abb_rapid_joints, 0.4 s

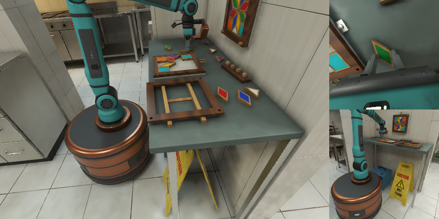R joints -10 -1 110 0 72 19, 620 98 882, 0 0 -100, 16 99 0, 39. Camera 396 -921 1232, 4 78 -63, 99 -10 -6
MoveAbsJ [-9.9,-1.5,109.6,0.0,71.8,19.1], vmax, fine, tool0;
g_MoveTo 39.2;

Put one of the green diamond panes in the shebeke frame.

MoveAbsJ [-8.7,-3.0,107.2,0.0,75.7,14.9], vmax, fine, tool0;
g_MoveTo 29.4;
